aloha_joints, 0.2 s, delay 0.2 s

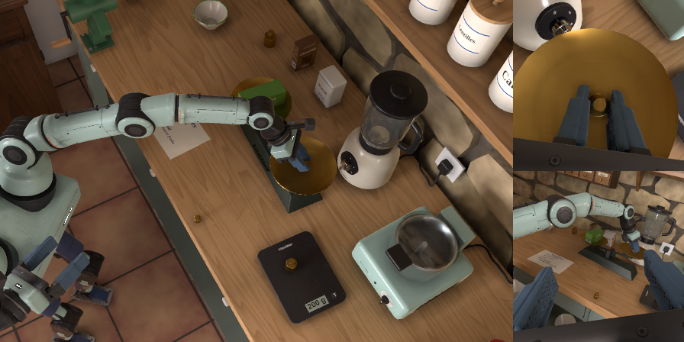R joints -3 -23 -20 132 65 74 38, 256 -125 361, 34 94 -7, 87 -29 40, 94. L joints 4 53 -20 32 9 51 161, 684 346 161, 60 1 -80, 2 -100 0, 22. Torso joints 334. Camera 661 -454 1470, -6 49 -87, 97 25 7
[0.069, 0.927, -0.349, 0.555, 0.156, 0.894, 2.817, 0.24, -0.056, -0.396, -0.343, 2.306, 1.133, 1.297, 0.667, 1.00, 0.334]

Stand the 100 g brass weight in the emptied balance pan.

[0.052, 0.880, -0.354, 0.622, 0.151, 0.875, 2.814, 0.49, -0.056, -0.396, -0.343, 2.306, 1.133, 1.297, 0.667, 1.00, 0.334]
